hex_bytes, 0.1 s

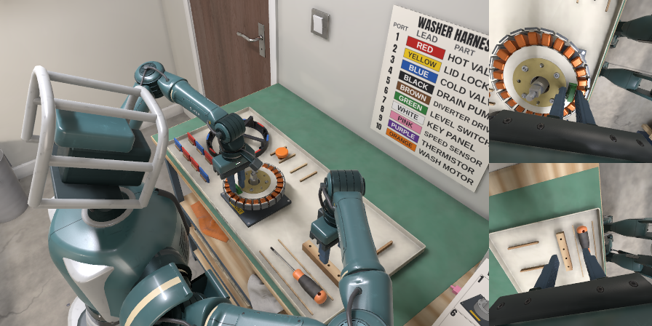R 146 721 487, -1 100 1, -83 0 -56, 46. L -78 776 760, 0 100 0, -84 0 -54, 19. Base. Camera 878, -5 67 74, 100 7 0

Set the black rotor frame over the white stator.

80080080080080080095B7FF8057C5800800800D45800800800
